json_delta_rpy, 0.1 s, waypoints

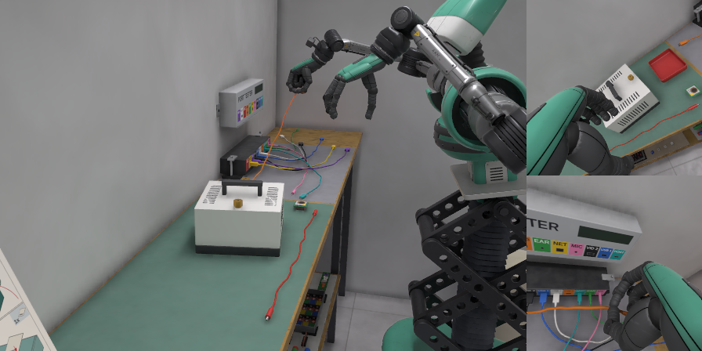R 579 -331 237, 12 20 -97, 85 -53 0, 0, tips 18 39 107, 20 52 109, 6 45 63, -10 43 56, -22 42 51. L 373 332 308, 0 0 -100, -100 0 0, 61, tips 15 -9 125, 21 -85 126, 4 -85 125, -12 -86 122, -27 -87 110. Base. Camera 349 1544 538, 17 -94 -30, -98 -18 1

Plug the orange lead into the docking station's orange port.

{"right": {"position": {"x": 0.2, "y": 0.0, "z": 0.1}, "thumb": {"thumb_x": 0.1, "thumb_y": 6.3, "thumb_z": -4.0}, "index": {"index_x": 0.7, "index_y": -7.3, "index_z": -5.0}, "middle": {"middle_x": 0.0, "middle_y": 0.1, "middle_z": 0.0}, "ring": {"ring_x": -0.1, "ring_y": 0.3, "ring_z": -0.2}, "little": {"little_x": 0.8, "little_y": -1.2, "little_z": 1.5}}, "left": {"position": {"x": 0.1, "y": 0.0, "z": -0.1}, "thumb": {"thumb_x": 0.1, "thumb_y": 0.3, "thumb_z": 0.0}, "index": {"index_x": 0.0, "index_y": 0.6, "index_z": 0.0}, "middle": {"middle_x": 0.0, "middle_y": 0.4, "middle_z": 0.0}, "ring": {"ring_x": 0.0, "ring_y": -0.2, "ring_z": 0.0}, "little": {"little_x": 0.0, "little_y": -0.1, "little_z": 0.0}}, "base": {"forward": -1.5, "left": -3.7, "turn_left": -0.1}}
